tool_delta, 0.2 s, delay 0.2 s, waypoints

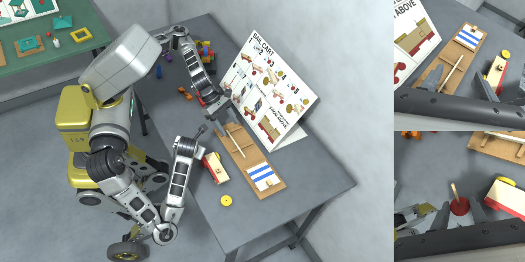R -19 1113 725, 4 85 53, 91 19 -37, 40. L 129 1070 795, 52 71 -48, -67 0 -74, 65. Base. Camera 1186, 0 81 59, 100 0 0

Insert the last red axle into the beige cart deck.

R486509486497485511490 L500500500500500500500 B500500500
